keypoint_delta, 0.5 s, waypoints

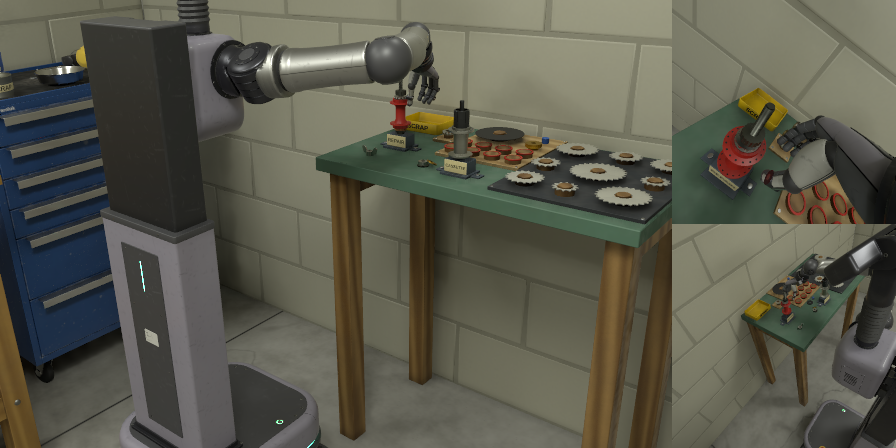R 184 403 1770, -22 96 18, 65 0 76, 38, tips 12 14 104, 18 65 105, 4 65 105, -10 65 102. Base. Camera 1390, -1 38 92, 100 3 0

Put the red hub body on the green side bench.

R522548471438460549444459556t501500500i500499500m500500500r500500500 B500500500
